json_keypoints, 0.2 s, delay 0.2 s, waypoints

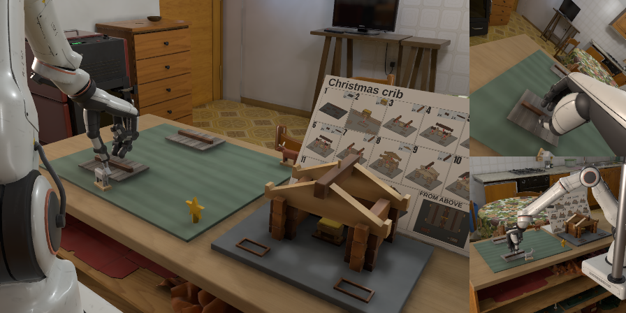R 533 449 57, 0 0 -100, 100 5 0, 21, tips 21 45 177, 34 87 178, 9 88 177, -14 57 94, -30 56 85. Base. Camera -101 -455 502, 72 57 -39, 62 -78 1
{"arm": {"points": [533.5, 449.3, 177.0, 512.9, 448.2, 57.0, 554.0, 450.4, 57.0], "thumb": [21.2, 45.2, 176.6], "index": [33.7, 87.4, 178.3], "middle": [9.2, 88.0, 177.5], "ring": [-13.9, 57.0, 93.8], "little": [-30.5, 55.7, 84.7]}, "base": [0.0, 0.0, 0.000]}

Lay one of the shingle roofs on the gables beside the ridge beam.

{"arm": {"points": [534.5, 448.6, 176.5, 514.5, 448.1, 56.5, 554.9, 450.1, 56.6], "thumb": [21.6, 44.9, 176.8], "index": [33.6, 88.3, 178.0], "middle": [9.2, 87.9, 177.7], "ring": [-14.1, 57.4, 93.8], "little": [-30.2, 55.8, 84.7]}}
